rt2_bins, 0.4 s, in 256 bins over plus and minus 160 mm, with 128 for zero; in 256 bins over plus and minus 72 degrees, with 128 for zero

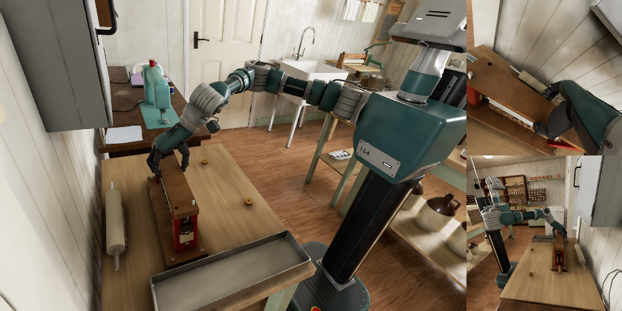R 664 -200 923, 0 0 -100, 100 0 0, 52, tips 15 14 124, 23 80 125, 6 80 125, -10 42 57, -22 41 52. Base. Camera 765 343 1339, -40 -74 -55, -90 42 10

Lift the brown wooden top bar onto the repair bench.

0 128 127 145 128 128 128 157 128 128 128 128 128 128 128 128 128 127 129 127 128 128 128 128 128 128
